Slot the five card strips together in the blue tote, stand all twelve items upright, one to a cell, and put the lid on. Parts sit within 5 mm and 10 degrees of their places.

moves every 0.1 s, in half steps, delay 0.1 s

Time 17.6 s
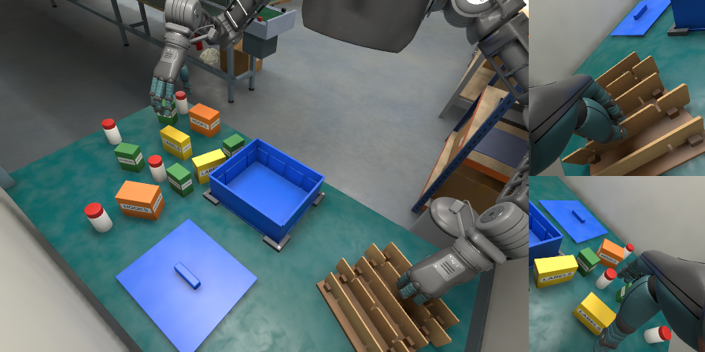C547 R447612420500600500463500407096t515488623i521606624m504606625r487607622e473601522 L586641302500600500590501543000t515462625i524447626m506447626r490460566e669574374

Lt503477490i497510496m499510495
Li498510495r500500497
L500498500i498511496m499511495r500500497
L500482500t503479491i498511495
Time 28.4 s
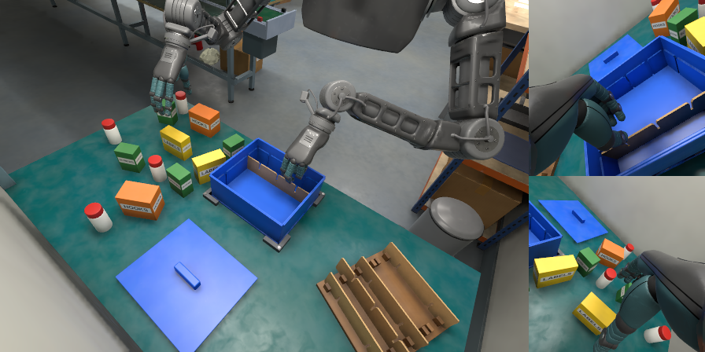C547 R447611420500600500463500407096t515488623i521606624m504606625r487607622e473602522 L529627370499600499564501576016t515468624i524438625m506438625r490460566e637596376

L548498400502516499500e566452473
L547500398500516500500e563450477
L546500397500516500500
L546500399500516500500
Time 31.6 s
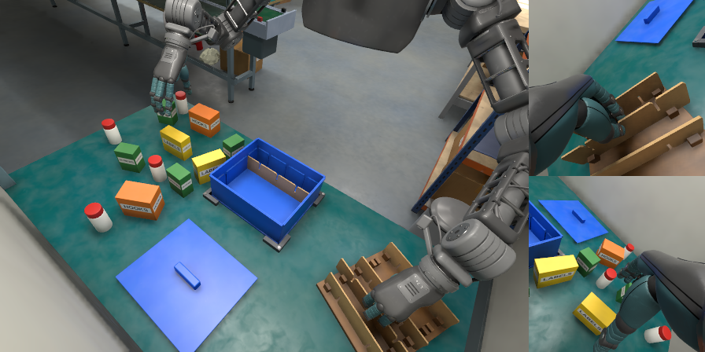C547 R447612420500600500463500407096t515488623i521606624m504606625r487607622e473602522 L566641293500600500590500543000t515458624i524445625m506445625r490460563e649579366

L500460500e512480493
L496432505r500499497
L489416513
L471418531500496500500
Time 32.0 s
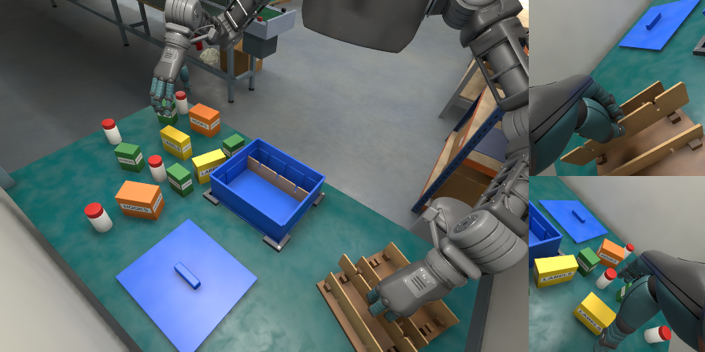C547 R447612420500600500463500407096t515488623i521606624m504606625r487607622e473602522 L565630293500600499590501544000t515458624i524446625m505446625r490459559e652574364

L456432548500494500500m500510495r500499498
L443460565500494500500
L437482574500492500500
L434494578500490500500r500499498
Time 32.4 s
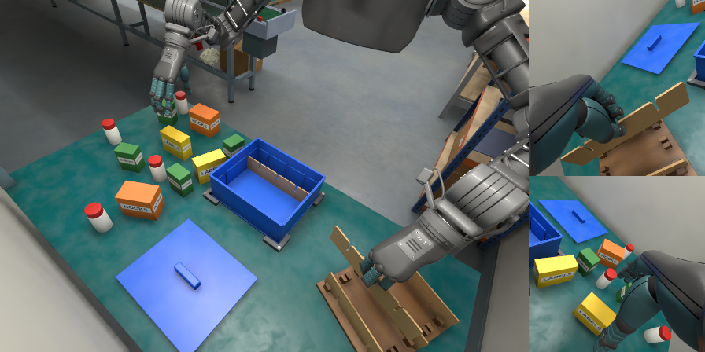C547 R447612420500600500463500407096t515488623i521606624m504606625r487607622e473602522 L555618305500600499588501547000t515458624i524446625m506446625r490458557e652573364

L432498579501490502500
L433500576503492501500e468516498
L433500576502492499500e460516495
L433500576500492500500
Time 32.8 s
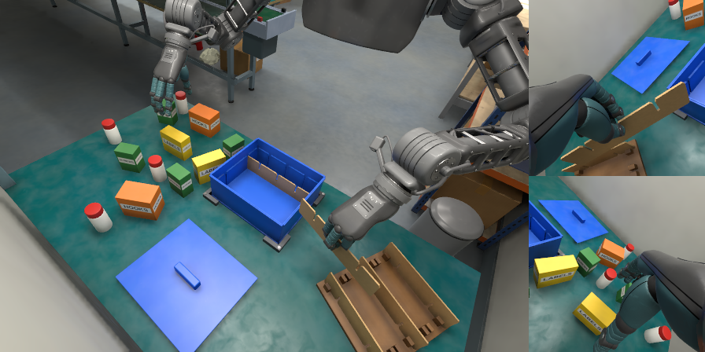C547 R447612420500600500463500407096t515488623i521606624m504606625r487607622e473601522 L540618322500600500585500553000t515458624i524446625m506446625r490457555e645577364

L431500577500492500500
L432500579500490500500
L433498576500490500500
L433500576500492500500
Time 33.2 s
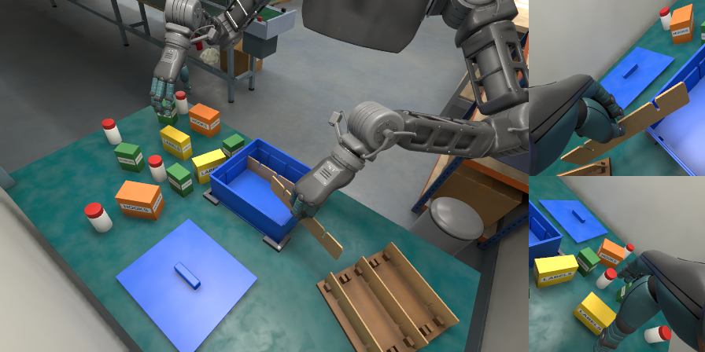C547 R447612420500600500463500407096t515488623i521606624m504606625r487607622e473602522 L525618339500600500580500559000t515458624i524446625m506446625r490457555e633582364

L433500576500492500500
L436500577500492500500e432516510
L439500570501492502500
L451500554500494500500
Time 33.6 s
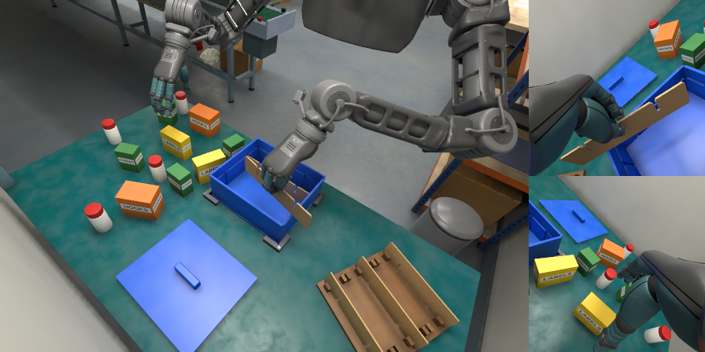C547 R447612420500600500463500407096t515488623i521606624m504606625r487607622e473602522 L511618356500600500577500564000t515458624i524446625m506446625r490457555e618587367

L468500540500496500500
L484498521
hold
hold
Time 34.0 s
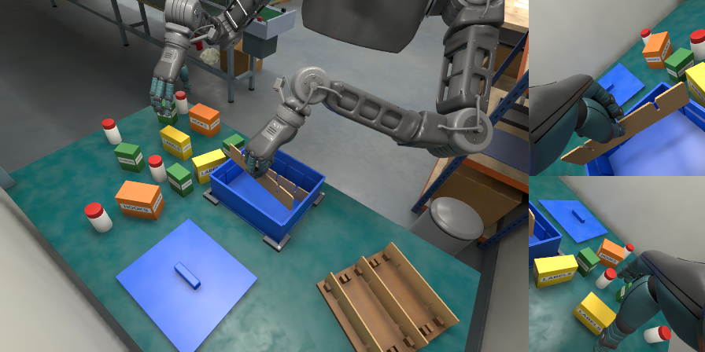C547 R447612420500600500463500407096t515488623i521606624m504606625r487607622e473602522 L505618363499600500575500566000t515458624i524446625m506446625r490457555e613588368

hold
L500508500496500505500
L501514502493500508500
L502518503494500506500
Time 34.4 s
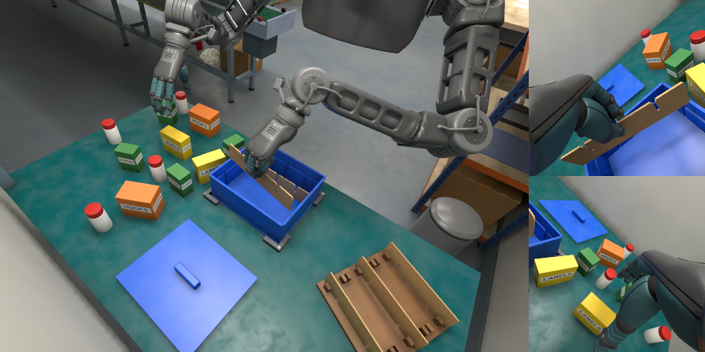C547 R447612420500600500463500407096t515488623i521606624m504606625r487607622e473602522 L505619363496600497575504566000t515458624i524446625m506446625r490457555e614589369

L500520500
L499520498500494500500
L500516500501488502500
L499514503501486502500
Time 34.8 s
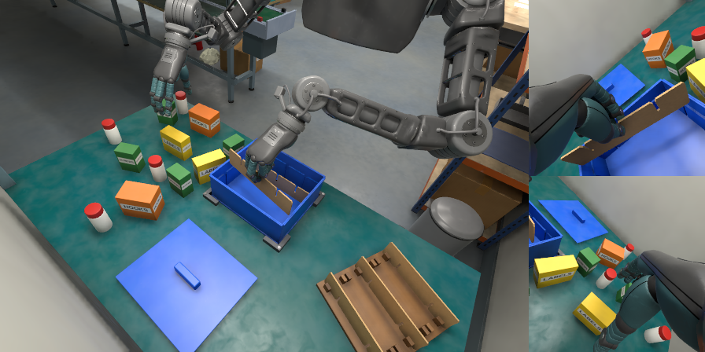C547 R447612420500600500463500407096t515488623i521606624m504606625r487607622e473602522 L505623362495600496573506568000t515458624i524446625m506446625r490457555e615591371

L500514500500486500500
L499514498499486498500
L500512500500488500500
L500510500498492501500
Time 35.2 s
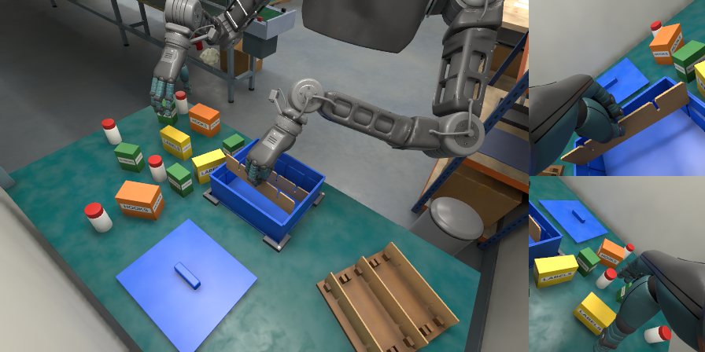C547 R447612420500600500463500407096t515488623i521606624m504606625r487607622e473602522 L505626363496600496565506576000t515458624i524446625m506446625r490457555e613593373

L500510500500496500500
L500510500500498500500
L500512500
L500520500
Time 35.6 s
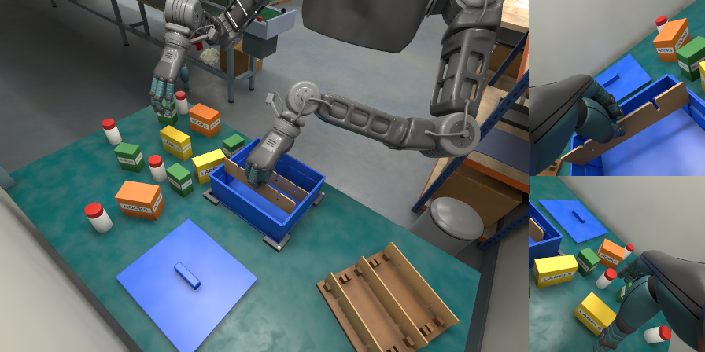C547 R447612420500600500463500407096t515488623i521606624m504606625r487607622e473602522 L505628363495600495563506578000t515458624i524446625m506446625r490457555e613594374

L500528500e501502502
L500534500e502502503
L500538500e502508508
L499542503e502510508
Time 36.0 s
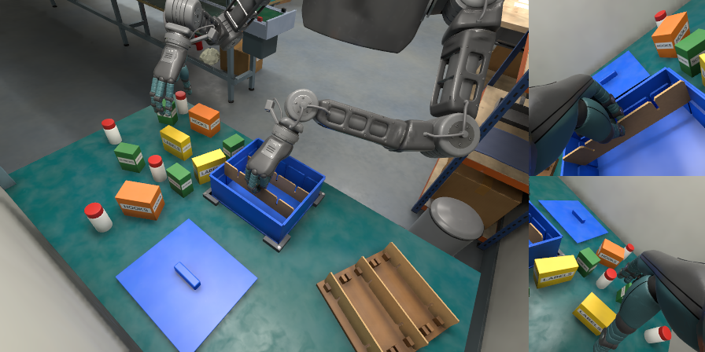C547 R447611419500600500463500407096t515488623i521606624m504606625r487607622e473601522 L505634362495600495563506578000t515458624i524446625m506446625r490457555e614595375

L501540502
L501534502
L499528503
L498518501
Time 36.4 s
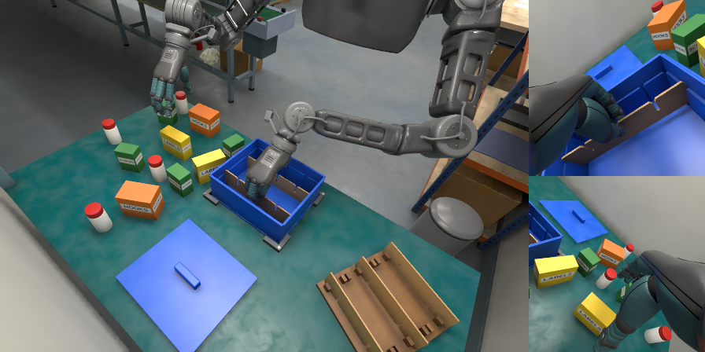C547 R447612420500600500463500407096t515488623i521606624m504606625r487607622e473602522 L505641362495600495563506578000t515458624i524446625m506446625r490457555e614597376

L498512501
hold
hold
hold
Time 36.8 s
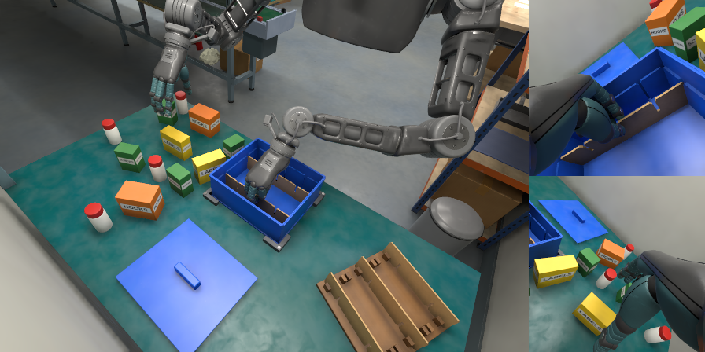C547 R447612420500600500463500407096t515488623i521606624m504606625r487607622e473602522 L504643362495600495563506578000t515459624i524445625m506445625r490457555e614597376

Lt502489496i499506498m500505498
Lt499500500i500501500m500501500
Lt500502500i500498500m500498500
Lt500504500i500496500m500496500
Lt500507500i500493500m500493500r500501503
Lt501508500i500493500r500502506
L500498500t500505500i500497500m500497500r500502508
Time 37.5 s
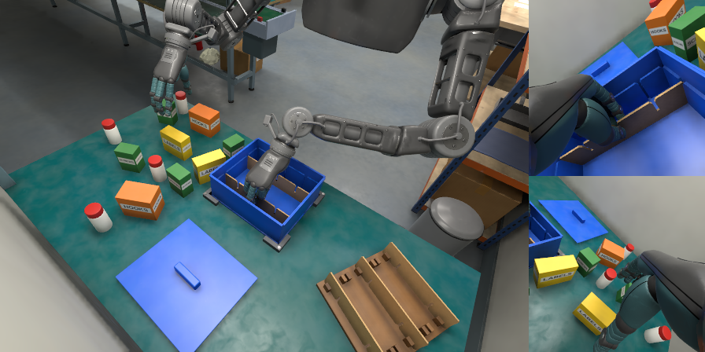C547 R447612420500600500463500407096t515488623i521606624m504606625r487607622e473602522 L504644363496600495563506578009t514464624i524440625m506440625r490458557e614597377

Lr500502506
Lr500501504
L500498500r500500503
L500486500
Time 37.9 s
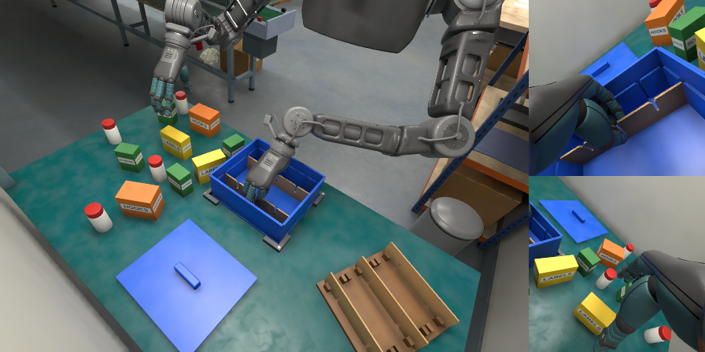C547 R447612420500600500463500407096t515488623i521606624m504606625r487607622e473602522 L505643363496600495563506578015t515468624i524438625m506438625r490460565e614597377

L500464500
L503440494t500501500i500499500m500499500
L512420484500502500500
L526430462501506497500e525468467
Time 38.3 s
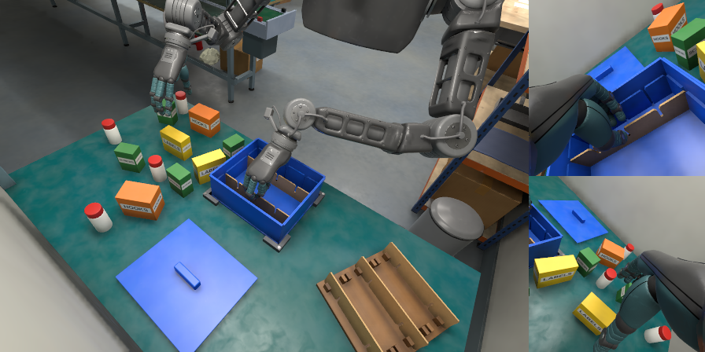C547 R447612420500600500463500407096t515488623i521606624m504606625r487607622e473602522 L505633362495600495563507578015t514468624i524438625m506438625r490460566e615594374

L546464432501512497500e552466465
L560492412501516497500e571468470
L564502407502516499500e572470477
L561502406502516499500e565468481
